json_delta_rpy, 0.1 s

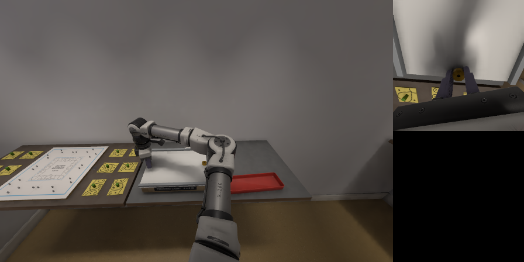R 737 253 78, 0 0 -100, -93 -36 0, 23. Base. Camera 259 1 590, 84 1 -54, 1 -100 0

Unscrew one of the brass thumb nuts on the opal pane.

{"arm": {"rotation": {"roll": 0.1, "pitch": 0.0, "yaw": 12.7}, "grip": 0.00}}
